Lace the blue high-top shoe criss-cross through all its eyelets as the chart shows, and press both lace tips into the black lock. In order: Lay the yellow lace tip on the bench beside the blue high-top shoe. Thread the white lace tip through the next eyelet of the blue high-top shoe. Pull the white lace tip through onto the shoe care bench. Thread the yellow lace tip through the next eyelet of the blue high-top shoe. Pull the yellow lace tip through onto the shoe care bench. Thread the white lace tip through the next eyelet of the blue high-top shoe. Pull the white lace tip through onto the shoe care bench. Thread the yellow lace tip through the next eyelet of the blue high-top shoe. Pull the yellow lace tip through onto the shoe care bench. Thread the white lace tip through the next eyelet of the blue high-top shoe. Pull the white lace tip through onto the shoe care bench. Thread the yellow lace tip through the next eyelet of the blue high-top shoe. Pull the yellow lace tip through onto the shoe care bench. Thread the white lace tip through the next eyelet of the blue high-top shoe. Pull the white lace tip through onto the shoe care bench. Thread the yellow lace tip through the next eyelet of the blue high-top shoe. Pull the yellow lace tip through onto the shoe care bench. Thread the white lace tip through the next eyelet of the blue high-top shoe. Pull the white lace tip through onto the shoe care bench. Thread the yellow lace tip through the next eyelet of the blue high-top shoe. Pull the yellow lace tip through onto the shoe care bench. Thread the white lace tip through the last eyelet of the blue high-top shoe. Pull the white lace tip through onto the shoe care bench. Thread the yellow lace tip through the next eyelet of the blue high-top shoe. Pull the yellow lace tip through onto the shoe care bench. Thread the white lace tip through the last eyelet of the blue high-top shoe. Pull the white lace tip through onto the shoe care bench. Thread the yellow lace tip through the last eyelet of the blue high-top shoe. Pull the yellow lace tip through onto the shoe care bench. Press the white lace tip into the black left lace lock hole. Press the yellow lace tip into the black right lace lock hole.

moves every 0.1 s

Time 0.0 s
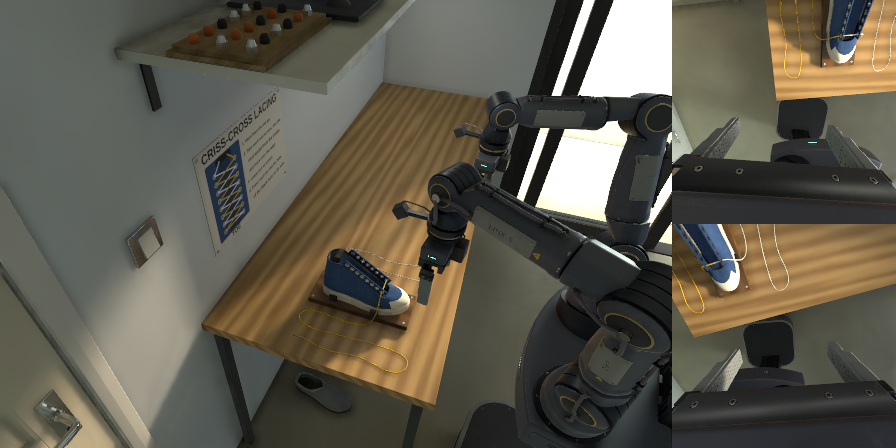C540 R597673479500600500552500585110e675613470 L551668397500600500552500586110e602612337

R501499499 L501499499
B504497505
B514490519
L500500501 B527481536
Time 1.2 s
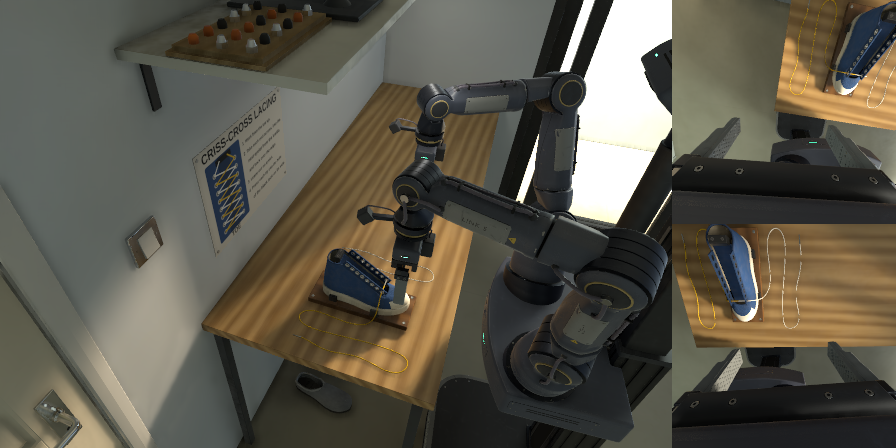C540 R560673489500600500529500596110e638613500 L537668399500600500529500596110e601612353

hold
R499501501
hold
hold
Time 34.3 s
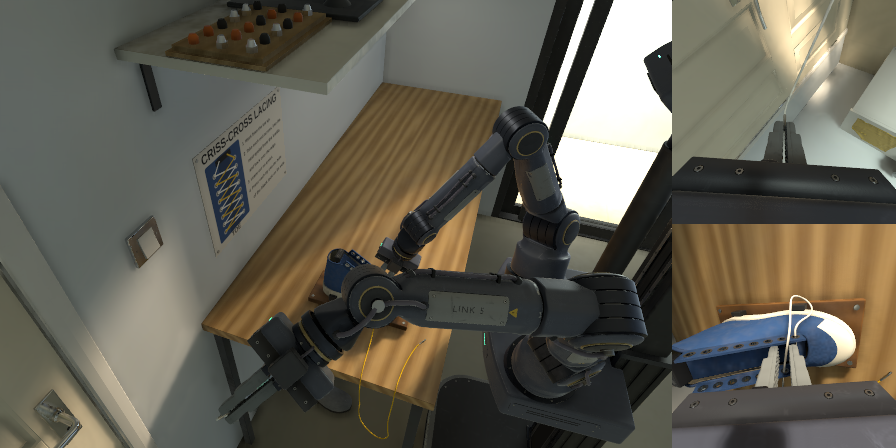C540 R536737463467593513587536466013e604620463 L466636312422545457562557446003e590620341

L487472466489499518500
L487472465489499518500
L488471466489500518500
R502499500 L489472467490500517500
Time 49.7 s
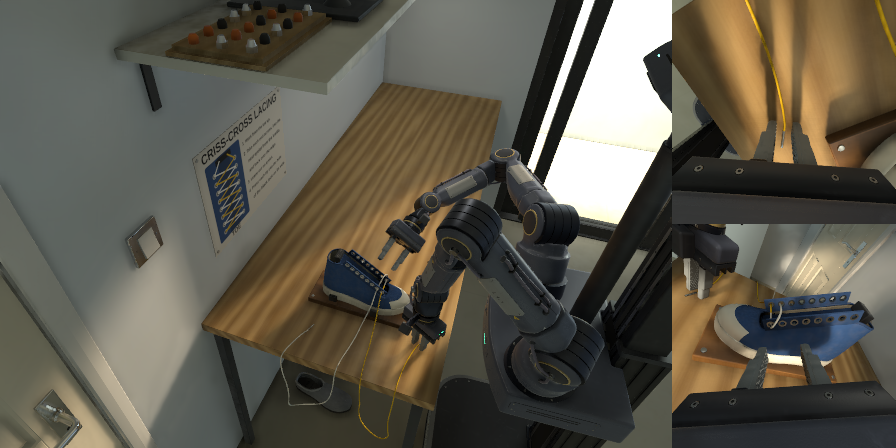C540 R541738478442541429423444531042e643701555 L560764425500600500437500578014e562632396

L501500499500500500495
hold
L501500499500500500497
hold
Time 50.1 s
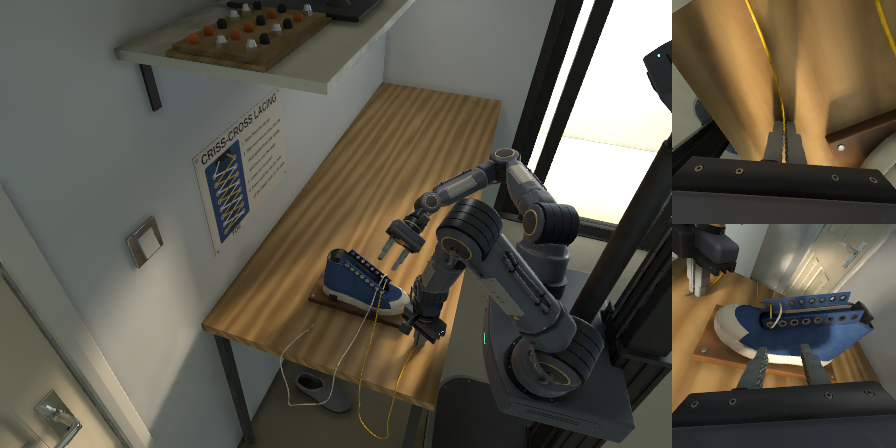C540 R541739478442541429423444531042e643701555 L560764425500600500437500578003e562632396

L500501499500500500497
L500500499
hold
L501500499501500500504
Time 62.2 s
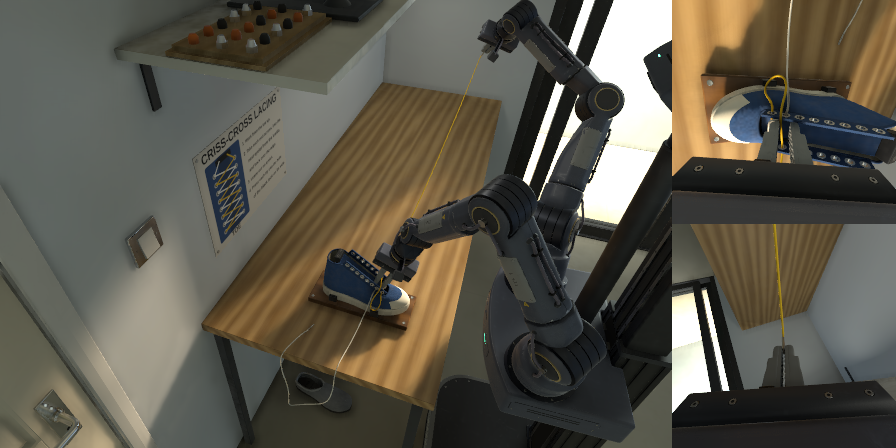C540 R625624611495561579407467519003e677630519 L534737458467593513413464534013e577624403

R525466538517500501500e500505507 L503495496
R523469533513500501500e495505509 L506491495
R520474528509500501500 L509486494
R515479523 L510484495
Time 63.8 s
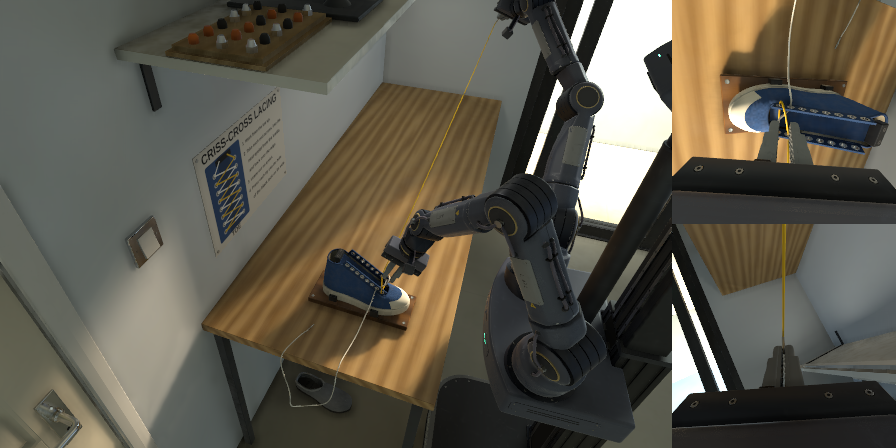C540 R638607632494544590408463512003e668632526 L539729455467593513413464534013e581619396

hold
hold
hold
hold
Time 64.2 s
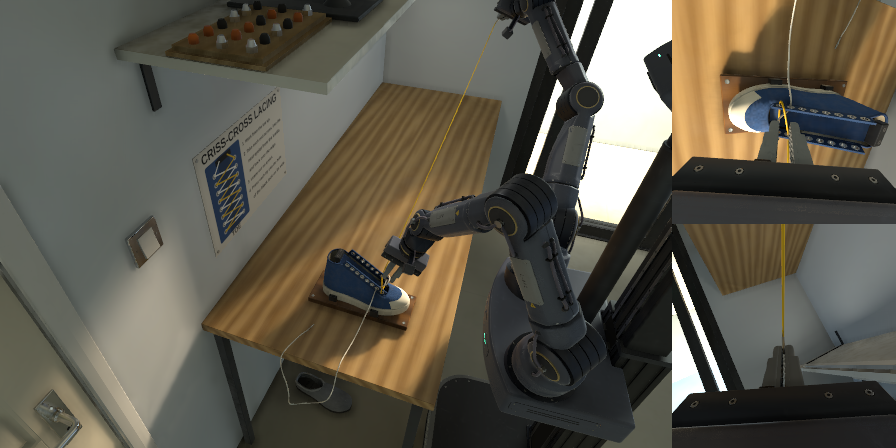C540 R638607632495544590408463513003e668632526 L539729455467593513413464534013e581619396

hold
hold
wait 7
R499501495500502501500 L499499497500502500500
R497504491498503501500 L497498495499504499500
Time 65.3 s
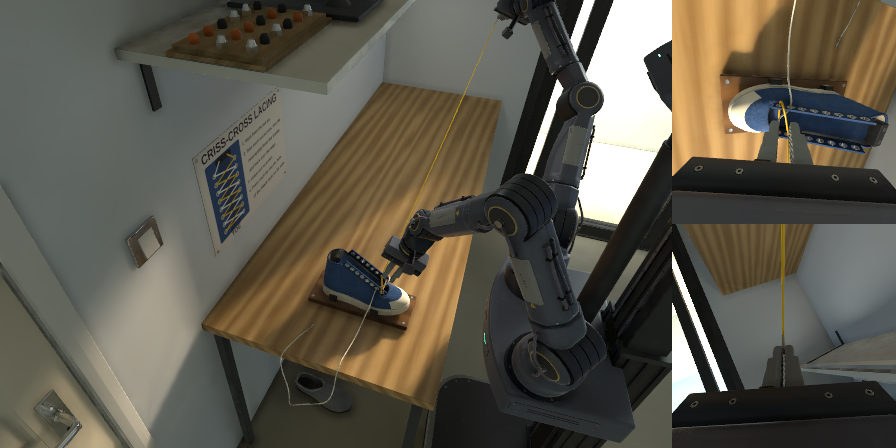C540 R638607632495544590408463513003e668632526 L539729455467593513413464534013e581619396

R494509485495505502500 L494497491498508498500
R491515480493507504500 L491495488496512497500
R487521474491510506500 L489494485495515496500
R483524468489512507500 L488493483495517495500e481506474
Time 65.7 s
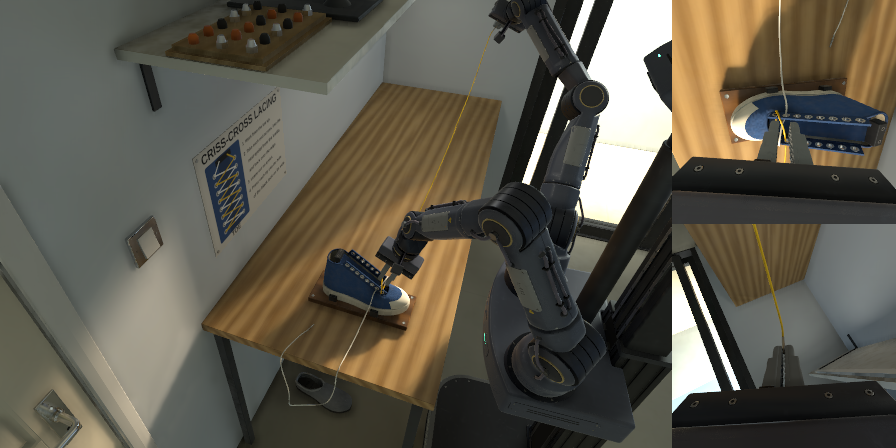C540 R634613625501551586412460525003e669630523 L535727451472595513418470549013e576620390

R481527465487513507500 L487493482495517495500e481507474
R481528464486513507500 L487494482495517495500e484507478
R482528465486513508500 L487493482495518495500
R483527465487513508500 L487493481495519495500
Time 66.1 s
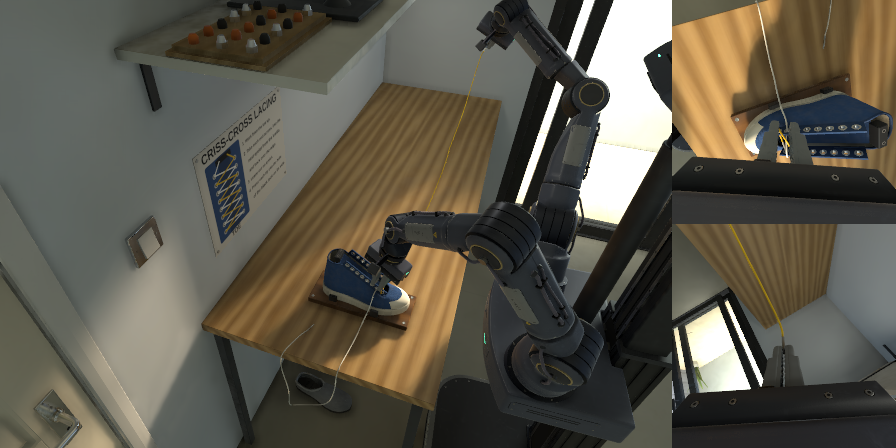C540 R625625611510567574423458549003e667627520 L529724444483598511431480570013e570623380

R482527465487512507500 L487493481495518495500
R480528464487513507500 L487493481494518495500
R480528463487513508500 L486493482494518495500
R480527463487513508500e491496498 L486493481494518495500
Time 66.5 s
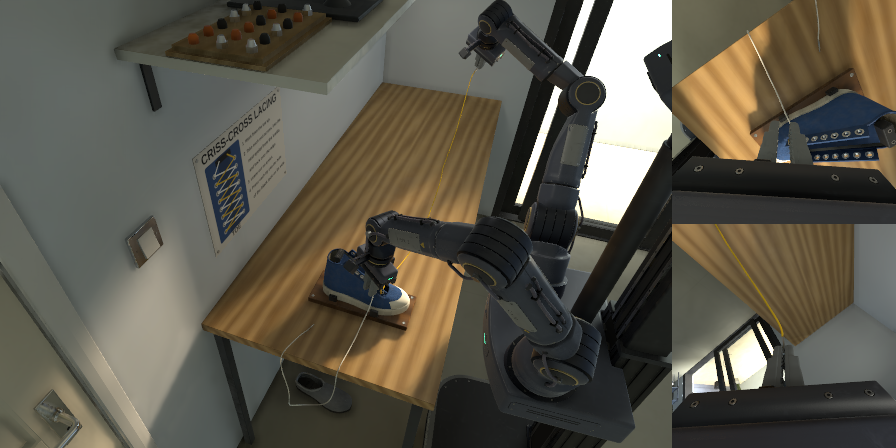C540 R617636597514580559439461568003e664626520 L524722437492599507451490586013e565626375

R480527463487513508500e489492493 L486495481495517496500
R479527462486514508500e489492492 L484497483495514496517
R480527463487514508500e490494493 L479503487496507497500
R479527463486513508500e492496496 L474510492497500497500
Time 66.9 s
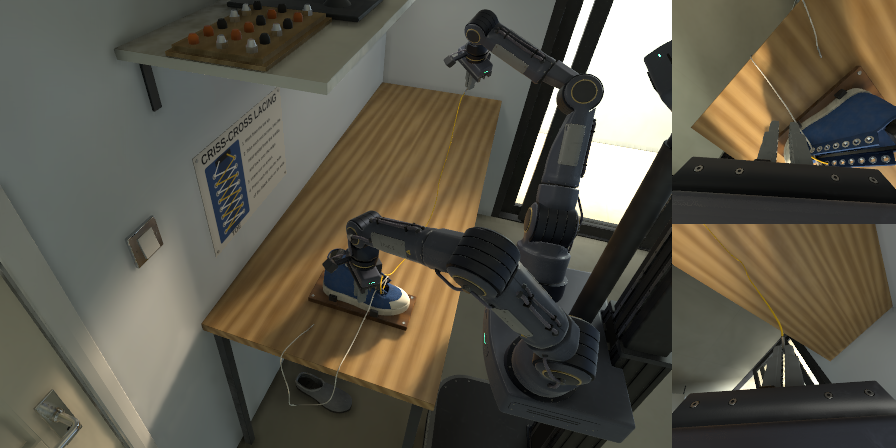C540 R608648583514590540458469585003e660623517 L517721431499600501467498594013e561630373

R479527463486513508500e495500501 L469519496499492498500
R479526463487513508500e498503506 L465525500500486500500
R480527464487513507500 L463529502500482501500
R479526464487513508500 L461529504500481501500
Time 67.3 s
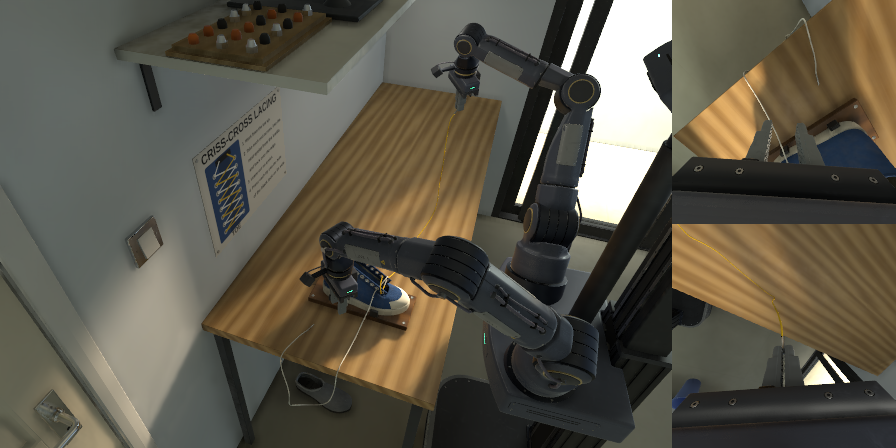C540 R599659568510597521477482596003e658623517 L502731431500600500452500588030e552639379

R479526464488513508500 L462529504500481501500
R480528464489513507500 L463529503500481500500
R483530465492513505500 L466526502500482501500
R486534466495513504500e503497495 L469523502500484501500
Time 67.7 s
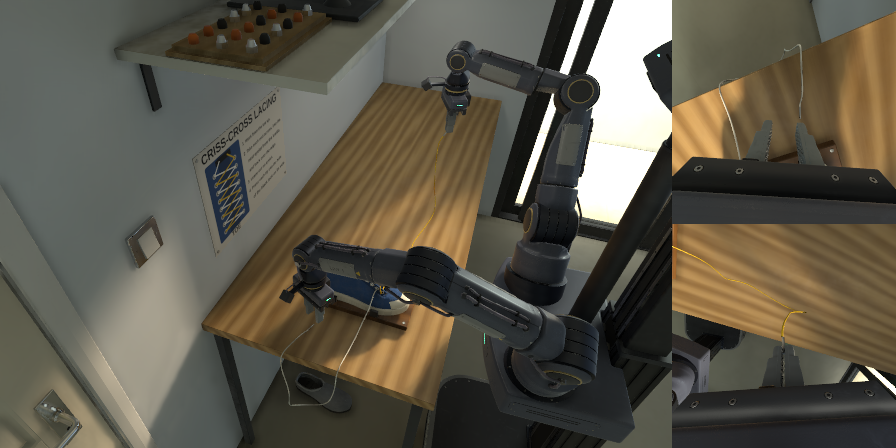C540 R590671554503600505497495600003e659623517 L487743433501600499431501572030e544654388

R489537466498513503500e503494491 L479515501500489501500
R491541465501513502500e501493489 L487509500501494501500
R492544465503513501500e497494491 L494503500501497501500
R493545465503513501500e495498497
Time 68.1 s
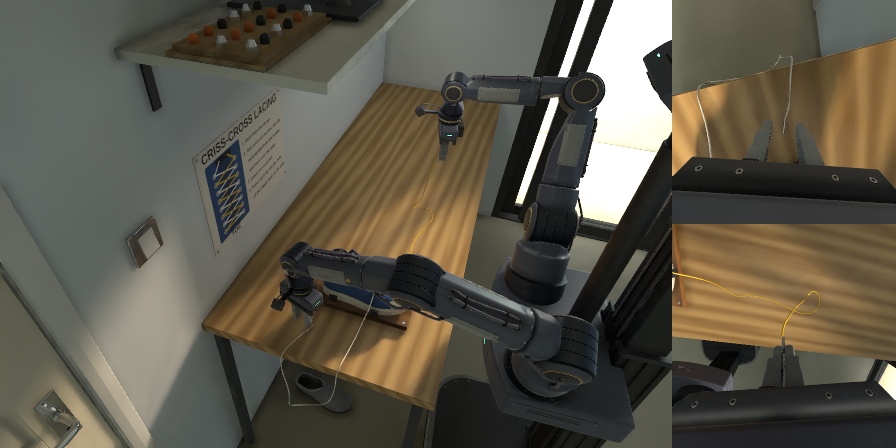C540 R586689540502600505516495599003e659620513 L480747433500600500423500564030e541661391

R493544466503513501500e492503506
R493546465504514500500e488508515
R493544466504514500500e483512522
R493545466503514501500e478516526 L501500499
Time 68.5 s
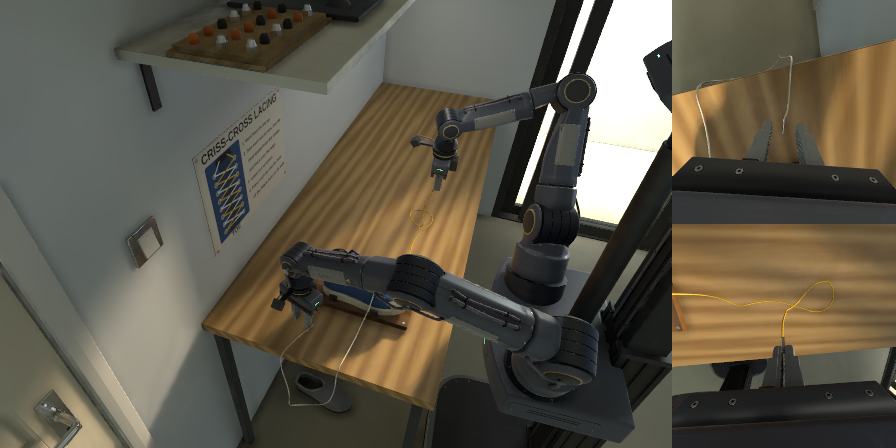C540 R582707527503599510534490593003e654623518 L480747434500600500423500564030e541661391

R493545466503514501500e472519527
R494545466504513501500e465521526
R496543466505513500500
R499541466505514501500
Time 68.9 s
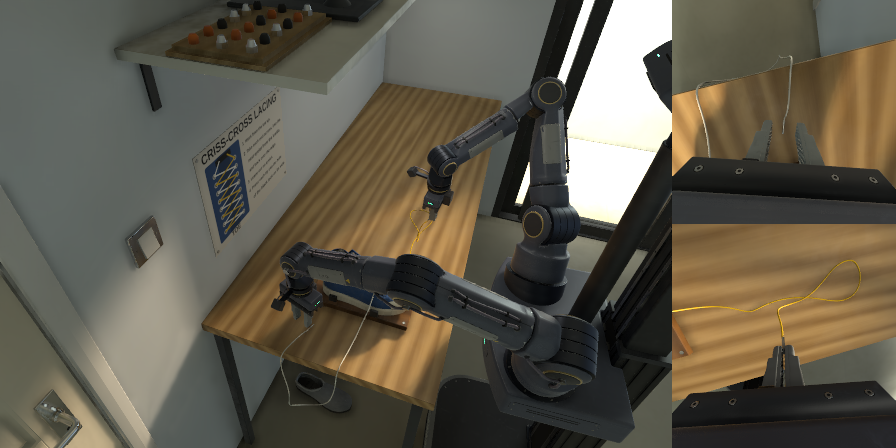C540 R579726513505599515551485585003e641630528 L480747433500600500423500564030e541661391

R501541465505514501500
R503540466506514501500e448525509
R503537467506513501500e446528504
R504536467506513501500e444529498
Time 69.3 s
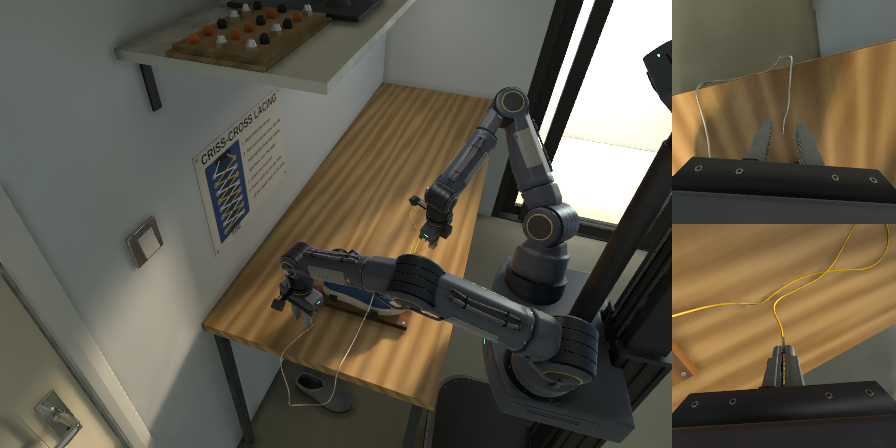C540 R580743499508597522566479572003e620640532 L480747433500600500423500564030e541661391

R505531467505511501500e448527492
R505528465504509501500e449526487
R505521465503506501500e455523484
R505515466502504501500e463519482
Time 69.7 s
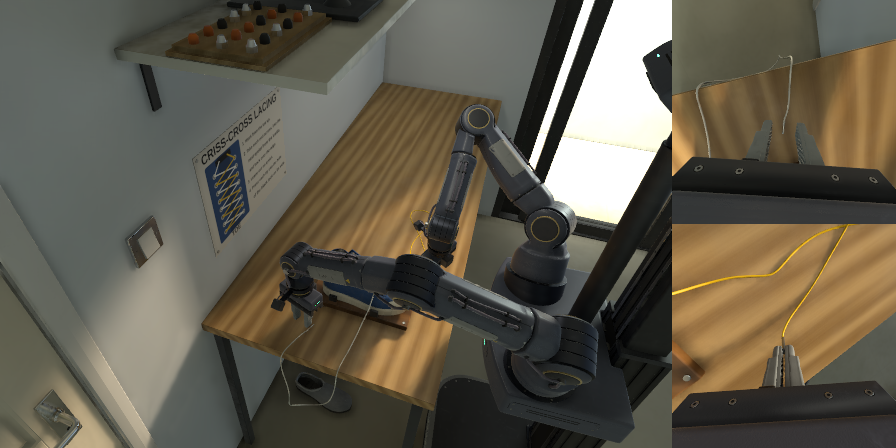C540 R581755486510596527575475561003e599651527 L480747433500600500423500564030e541661391

R505510470e471515482
R505506476e479511486
R504503483
R502502489499500500528
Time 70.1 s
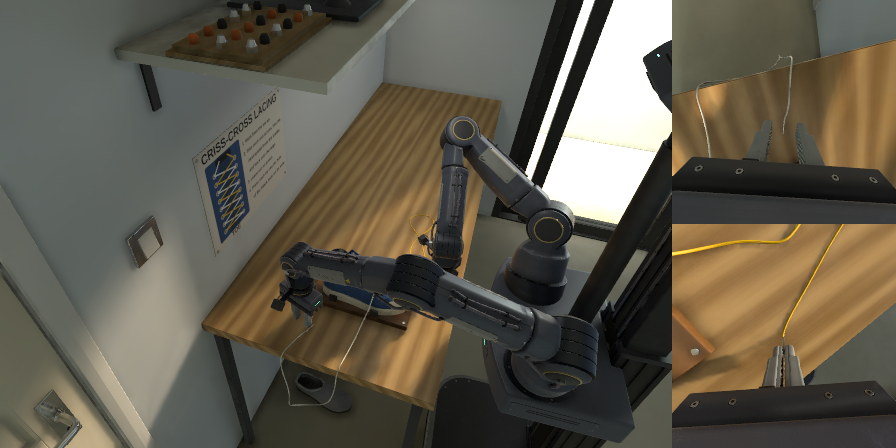C540 R583758475510596527576475560003e589655521 L480747433500600500423500564030e541661391

R501501495
R501500498
hold
hold
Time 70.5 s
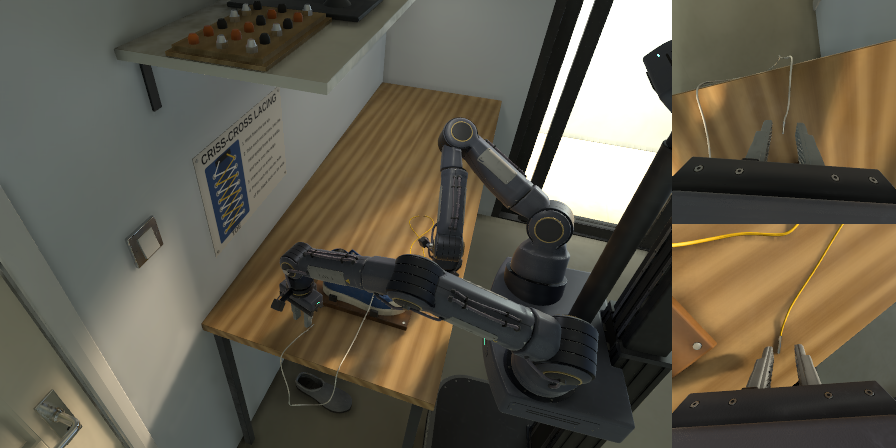C540 R583759474510596527576475560031e588656520 L480747433500600500423500564030e541661391

hold
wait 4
R501500501
hold
hold
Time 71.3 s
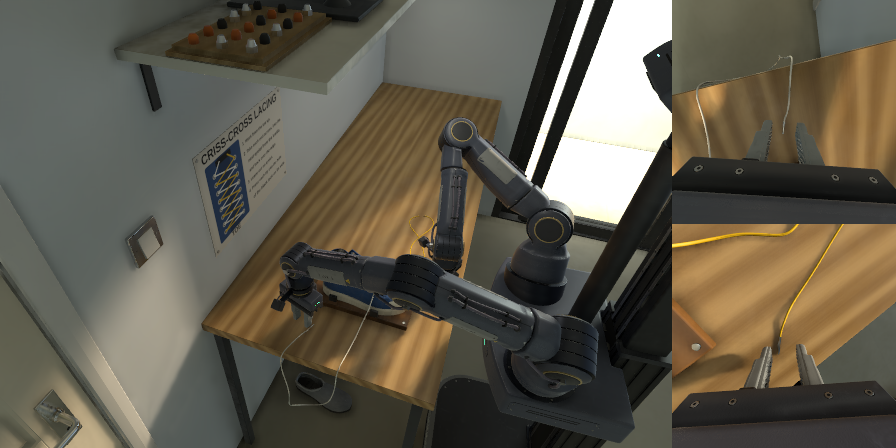C540 R583759474510596527576475560031e589656520 L480747433500600500423500564030e541661391

hold
R500497500 L502503501500500500494
R500493500 L502508502
R501487499 L504517505
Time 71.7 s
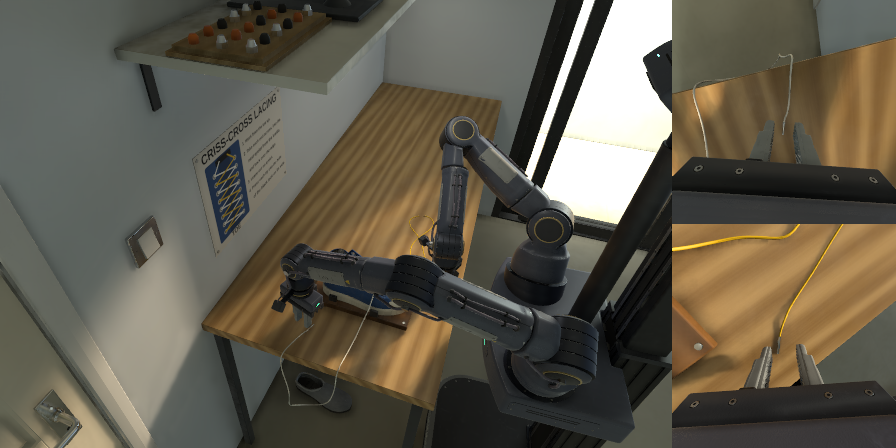C540 R583757475510596527576475560031e589655520 L480750434500600500423500564024e541662392

R501481499 L505523506500500500494
R501476499 L506527507
R501473500 L505525505
R501474500e515485502 L504520503
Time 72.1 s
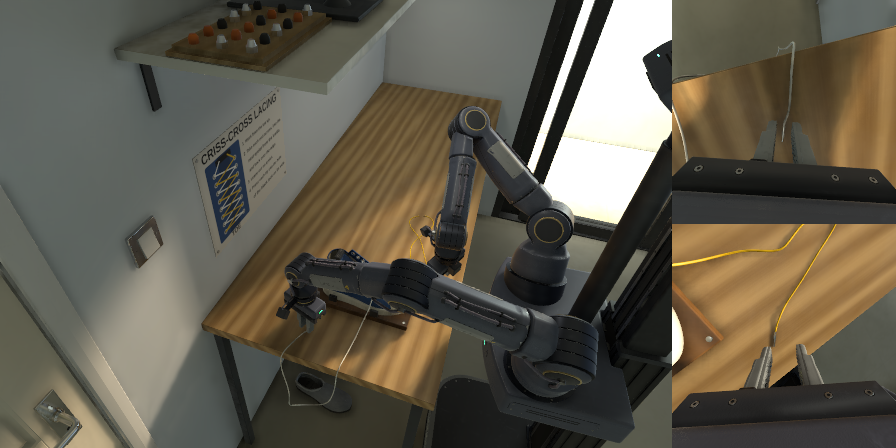C540 R583747474510596526576475560031e595647520 L482760437500600500423500564018e539667394

R501478500e513489502 L502513501
R500484500e509493501 L501508501
R501490499 L501504500
R501495499
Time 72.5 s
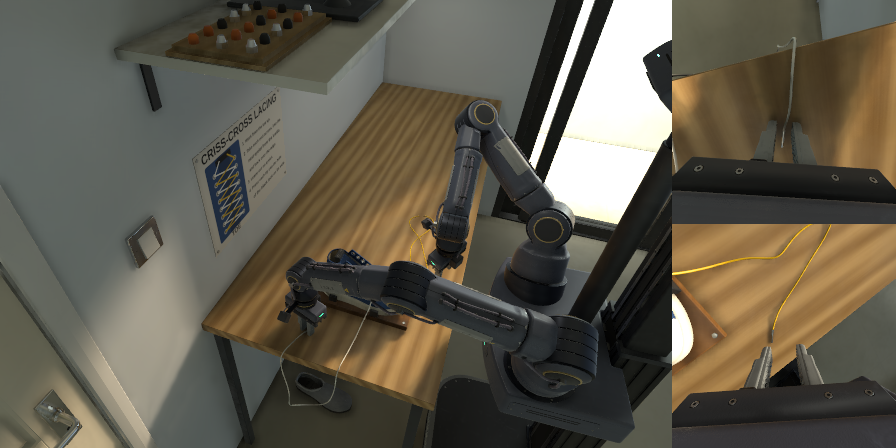C540 R583741474510596526576475560031e599643521 L482764437500600500423500564018e539669395

hold
hold
L501499500500500500494
hold
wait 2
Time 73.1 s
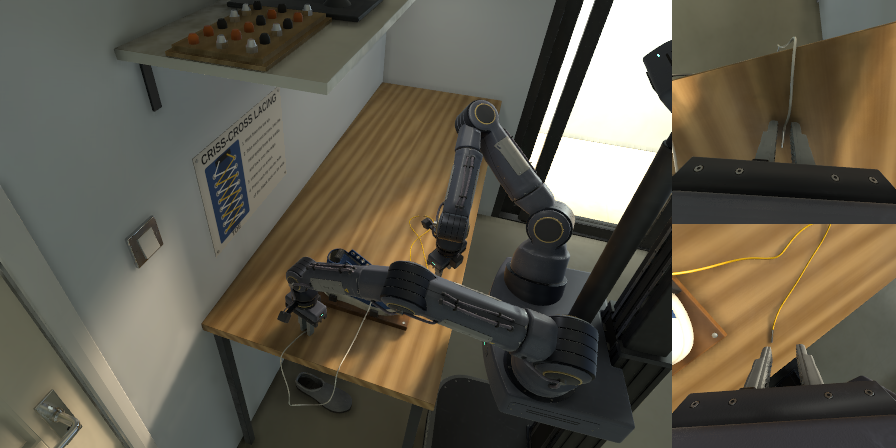C540 R583741474510596527576475560031e599643521 L483764437500600500423500564012e539670395

L501499499500500500494
L500499499500500500496
L500499499500500500497
hold
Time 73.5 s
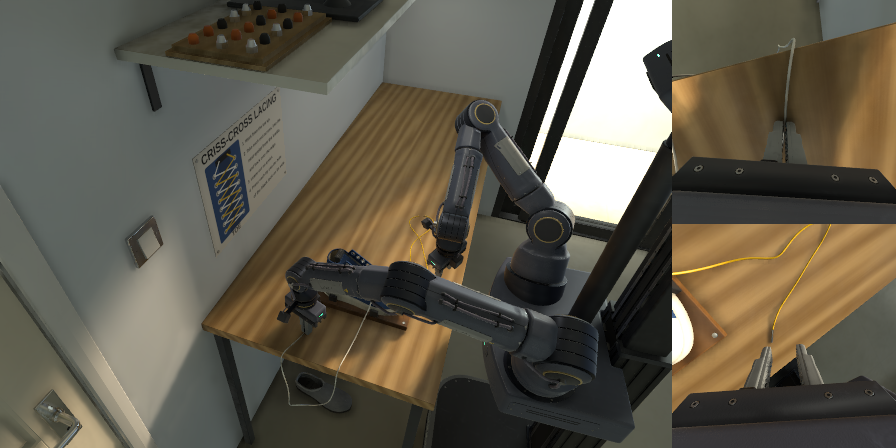C540 R583741474510596527576475560031e599643521 L482764437500600500423501564003e539670395

L501500500500500501497
hold
hold
L501500500500500500504
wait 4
